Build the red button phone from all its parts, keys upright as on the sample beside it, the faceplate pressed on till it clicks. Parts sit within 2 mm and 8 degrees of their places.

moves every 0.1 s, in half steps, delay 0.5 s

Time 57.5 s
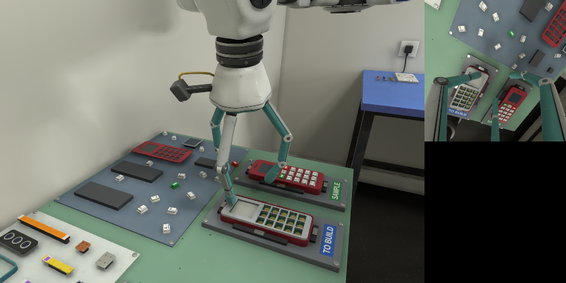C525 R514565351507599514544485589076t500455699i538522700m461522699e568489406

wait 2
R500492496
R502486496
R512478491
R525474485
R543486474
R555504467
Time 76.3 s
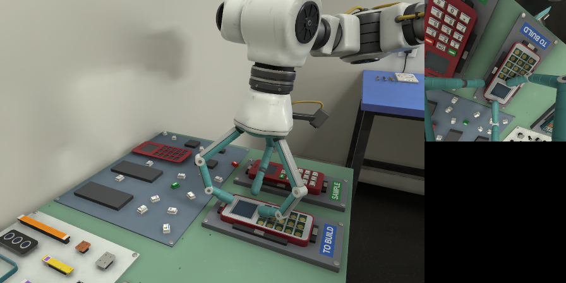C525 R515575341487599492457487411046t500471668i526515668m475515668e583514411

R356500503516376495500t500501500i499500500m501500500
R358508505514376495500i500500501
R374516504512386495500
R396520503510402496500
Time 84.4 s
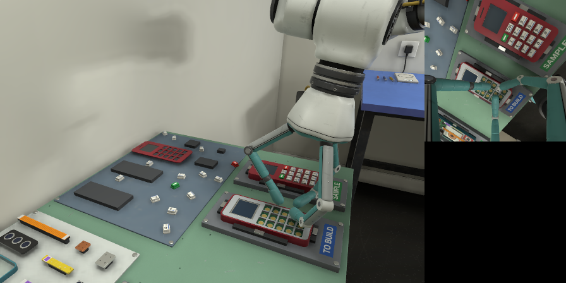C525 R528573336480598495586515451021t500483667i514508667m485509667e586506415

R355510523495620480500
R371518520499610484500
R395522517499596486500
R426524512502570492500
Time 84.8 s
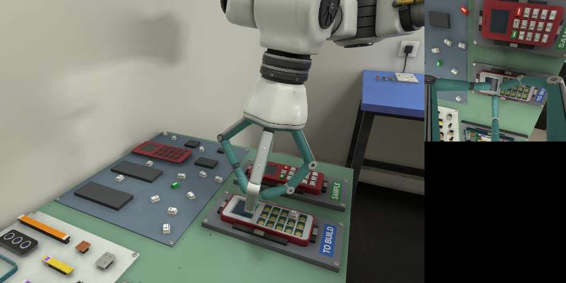C525 R511571339488599497554504416021t500483667i514508667m485509667e576507409

R456522506502544496500
R478516503
hold
hold
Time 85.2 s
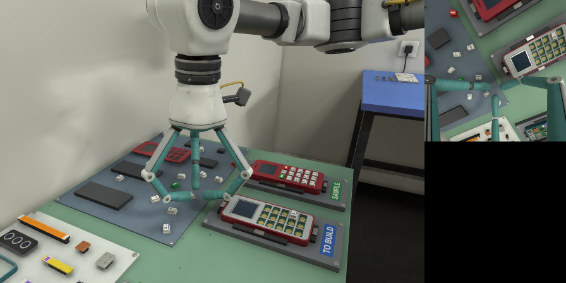C525 R490573343498600499497499400021t500483667i514508667m485509667e562508397

hold
hold
R500498498
hold
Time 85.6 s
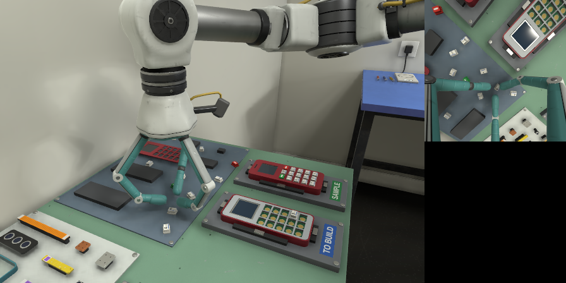C525 R485576344500600500478500403021t500483667i514508667m485509667e559509393

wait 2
R502508498500502500500
R504518500500504500500
R504522500
R502516500t500503500i498499500m502499500
R500508498t500505500i496498500m504497500
R500504496t500505500
Rt500504500i496498500m504498500
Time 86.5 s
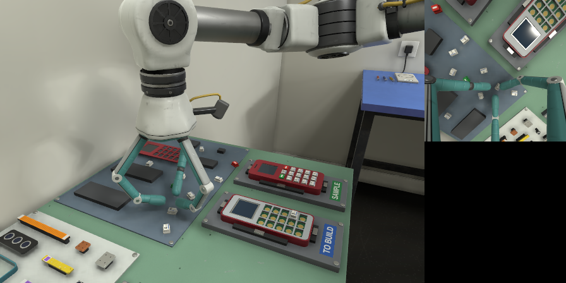C525 R485577344500600500477500403021t500483667i514508667m485509667e559509393

Rt500501499i498499499m502500499
R500498496
hold
hold
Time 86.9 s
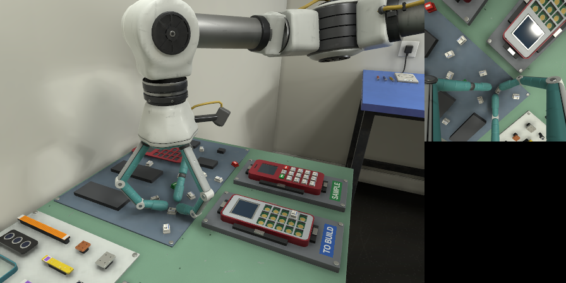C525 R485579344500600500476500403014t500487667i512507667m488507667e560511393

hold
R500492498
R502484498500498500500
R512476495500490500500
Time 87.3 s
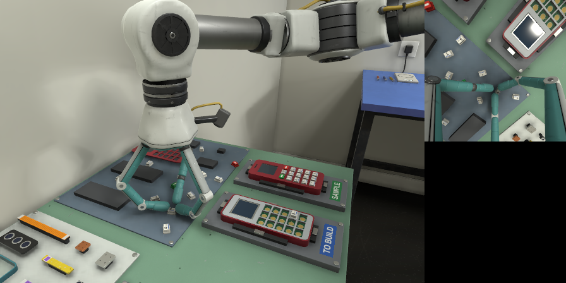C525 R485580344500600500476500403012t500489667i511506667m488506668e560511393

R526468493500478504500
R560464489498446510500
R591460484497416516500
R619464480499392520500
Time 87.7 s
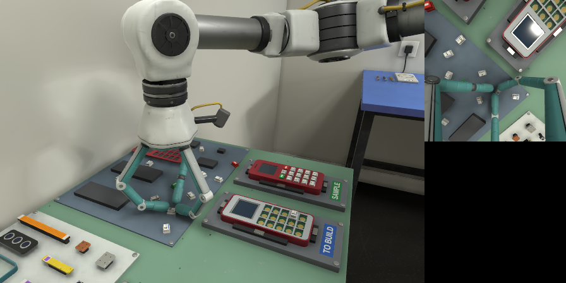C525 R485579344500600500476500403012t500489666i511506667m488506668e560510393

R633468478501380522500
R637478477505376524500
R637486477507378526500
R623496478509388524500
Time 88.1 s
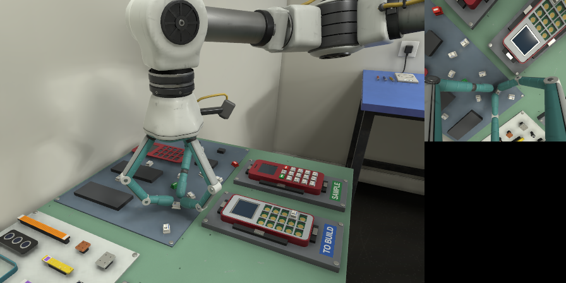C525 R490575343497600499491499400012t500489666i511506667m488506668e564509399

R603502479509404522500
R571510485509430516500
R543514488504456510500
R524512493502478504500
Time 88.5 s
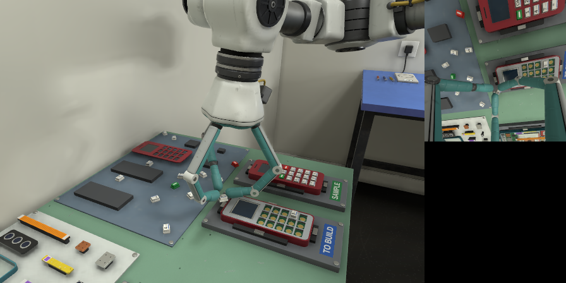C525 R511570339484599494558504419012t500489666i511506667m488506668e579507411

hold
hold
hold
hold
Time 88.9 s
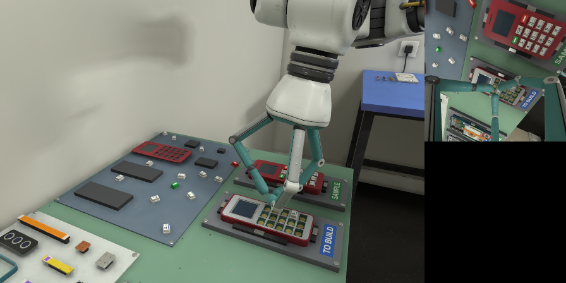C525 R524571337478597491585515449012t500489666i511506667m488506668e590507417

hold
hold
hold
hold
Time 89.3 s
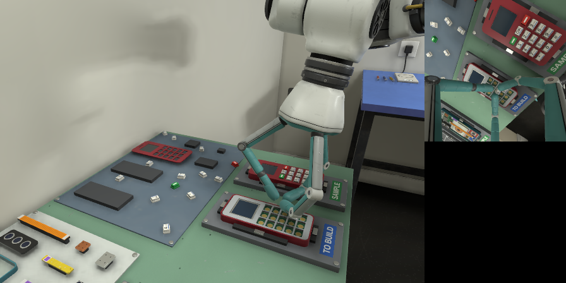C525 R526572336477597490588516455012t500489666i511506667m488506668e591508417

R498506498500502498500
R496514500500504498500
R496516500500506498500e504504502
R498514500500504500500
hold
R502502498
R504500498502500500500
R506500498504500498500
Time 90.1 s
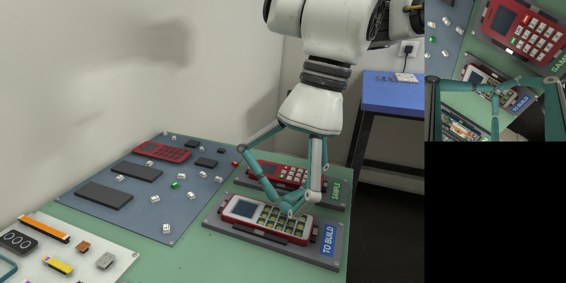C525 R525574337478597490587515453012t500489666i511506667m488506668e591509417

R504500498508500496500
R502502498508502496500
R500500498508502496500
Ri499500499
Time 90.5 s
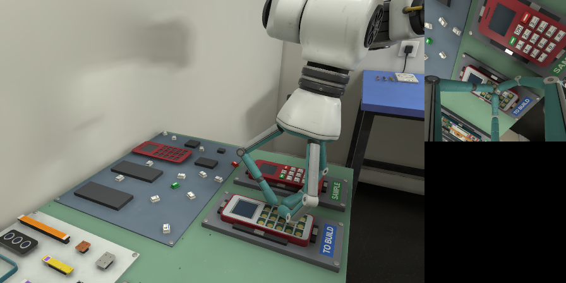C525 R526575337478597490587515452012t500489666i511506667m488506668e591509417

Rt500498500i500501499m501500499
Rt500496501i502502500m499501500
Rt500495501i503502501m497502500
Rt500496501i503502501
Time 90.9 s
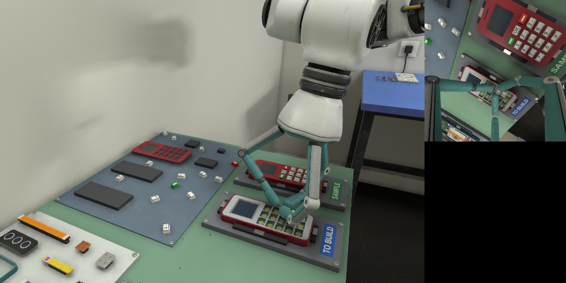C525 R526575337480598493587515453012t500489666i511506667m488506668e589508416

hold
hold
hold
hold
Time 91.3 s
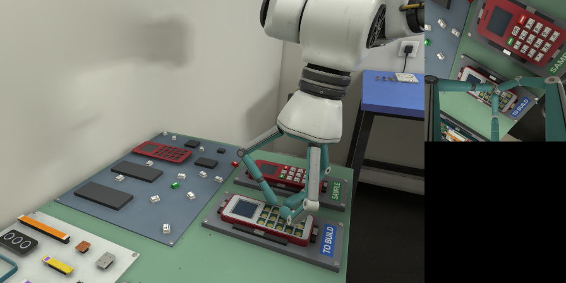C525 R526575337480598495587515452017t500485667i513507667m487507667e588507416

hold
R500492498
R498486500500498500500
R491478512500496500500
R480476533502492498500
R457476570506484496500
R437480605508476492500
R420486632509468488500
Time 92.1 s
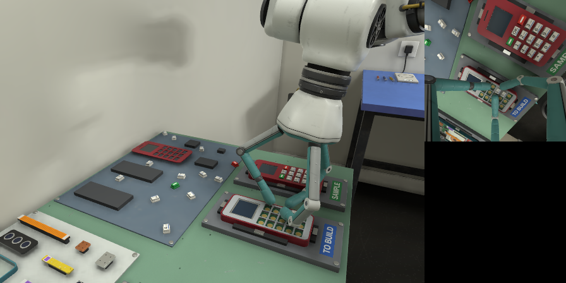C525 R526574337480598494587515453021t500483668i515508667m485508667e588507416

R413492646509464488500
R411498650509462488500
R409502650509462488500
R411508650509462488500
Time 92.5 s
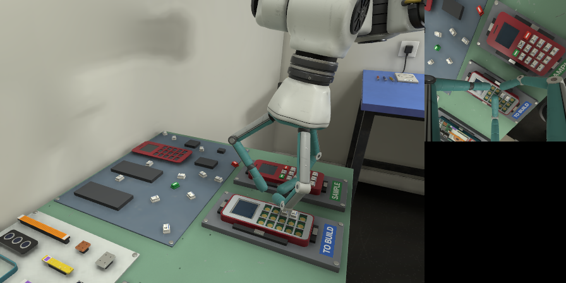C525 R521571346483598495590514459021t500483668i515508667m485508667e590504418

R413514646507464488500
R422518632507466488500
R435520609506470490500
R456520578506478494500
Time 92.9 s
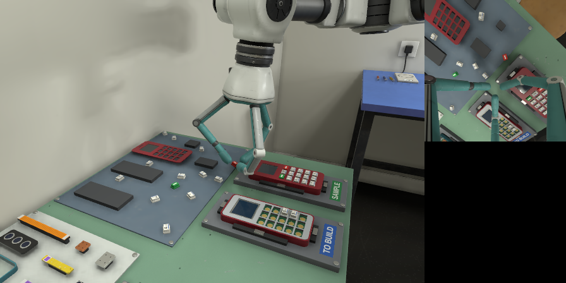C525 R507571372492600497598507480021t500483668i515508668m485508667e590499419

R472518549504486496500
R485512525
hold
hold
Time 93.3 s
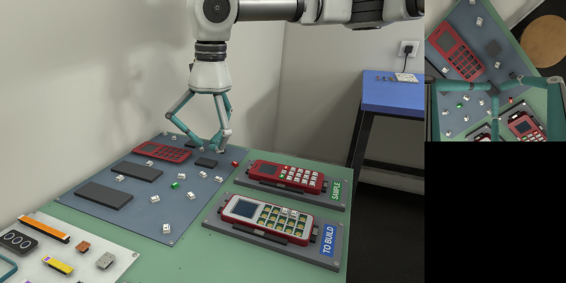C525 R496573391499600499600501496021t500483668i515508668m485508667e583498415

R500500498
hold
hold
hold
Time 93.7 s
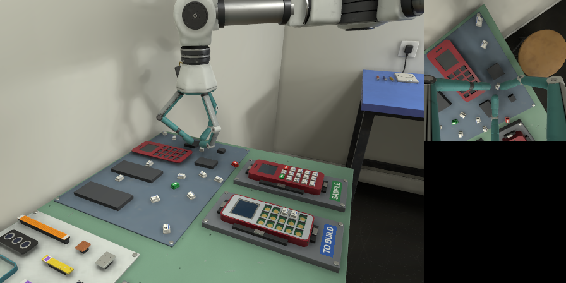C525 R493576397501600500600499502021t500483668i515508667m485508667e580498414

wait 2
R498508498
R498518498500500502500
R498520498
R498516498t500503500i498499500m503499500
R500506498t500505500i496497500m505498500
R502502498t500505500i496497500
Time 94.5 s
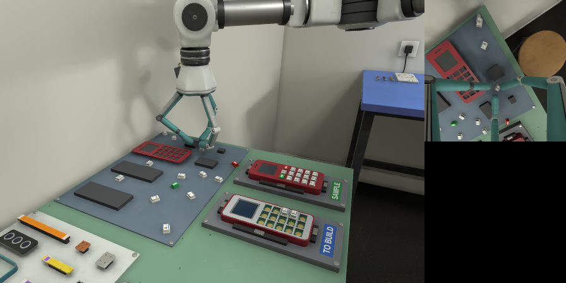C525 R493576397500600500600500502021t500483668i515508667m485508667e580498414

Rt500504500i496498500m504498500
Rt500501499i498500499m502499499
hold
hold
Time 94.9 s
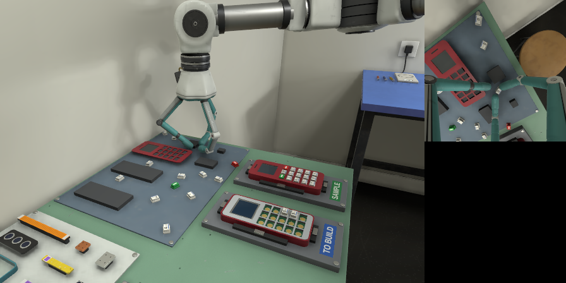C525 R493579397500600500600500502016t500486668i513507667m488507667e580500414

hold
R502492498
R502484496
R509476484502502500500
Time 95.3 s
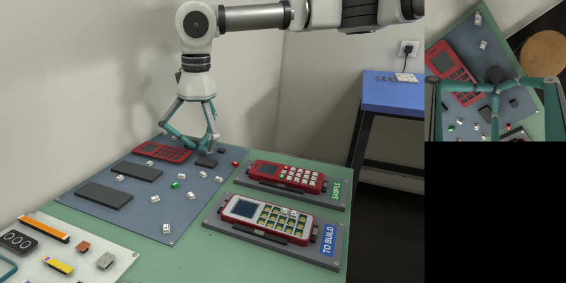C525 R493580397500600500600500502012t500489667i512506668m489506668e581500414

R518470465502506500500
R539468430506512502500
R557466397510520504500
R572470370512526503500
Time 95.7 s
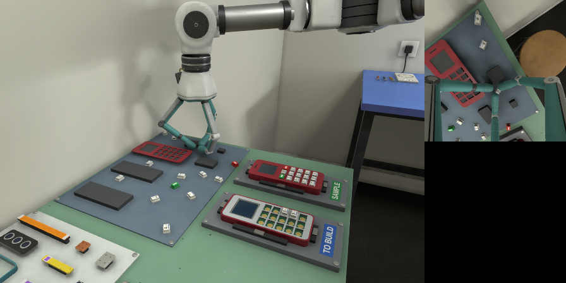C525 R493579397500600500600500502012t500489667i512506668m489506668e581499414

R579474358514528503500
R581478356514530503500
R583482356514530505500
R583484354512530505500e459492476
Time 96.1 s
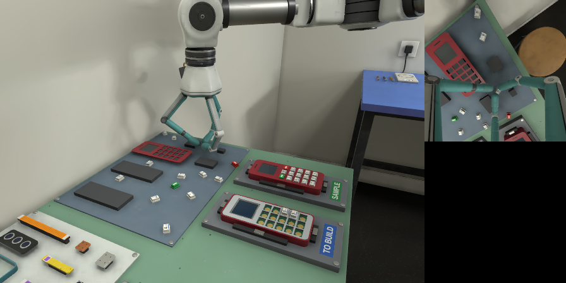C525 R497575390499600503600501497012t500489667i512506668m489506668e583497415

R583488354512530507500
R583492354512530507500
R581496358512528507500
R574502372512526507500e419486438
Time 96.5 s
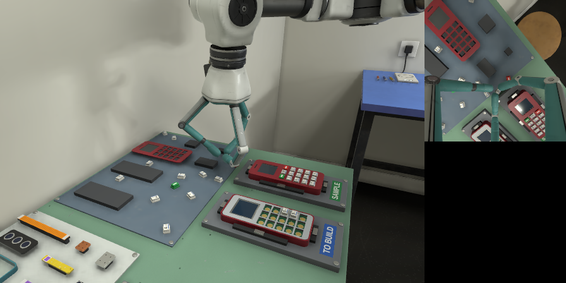C525 R509571369497599511598505482012t500489667i512506668m489506668e582495415

R561506393510522506500e425480439
R544512424508518504500e442482449
R530514449
hold
